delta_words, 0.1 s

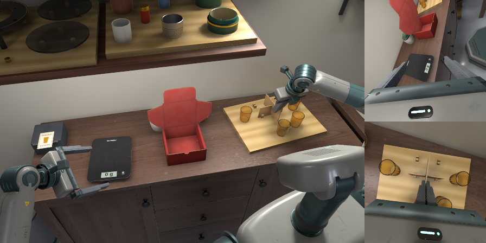R 413 878 925, -10 94 33, 95 0 30, 2. L -293 781 548, 45 66 60, 49 38 -78, 128. Base. Camera 961, -1 72 70, 100 1 0

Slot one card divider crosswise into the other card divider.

R right 1 down 15 close 2 L right 0 tipaway 0
